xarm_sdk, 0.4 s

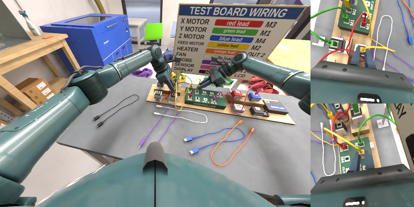R 608 -263 81, 13 63 -77, 98 -21 -1, 15. L 569 -98 95, -11 -51 -85, -98 22 -1, 15. Base. Head 0 47. Camera 109 0 467, 68 0 -73, 0 -100 0
right.set_servo_cartesian([607.6, -262.7, 80.9, -179.1, -39.8, 77.2])
right.set_gripper_position(114)
left.set_servo_cartesian([569.3, -97.7, 94.8, -179.5, -31.5, -102.9])
left.set_gripper_position(114)
base.move(0.0, 0.0, 0.0)
head.move(-0.1, 47.0)

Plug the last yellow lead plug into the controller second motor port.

right.set_servo_cartesian([606.7, -265.6, 62.0, -179.1, -39.8, 77.2])
right.set_gripper_position(0)
left.set_servo_cartesian([569.2, -97.7, 75.6, -179.5, -31.3, -102.9])
left.set_gripper_position(0)
head.move(0.1, 47.0)
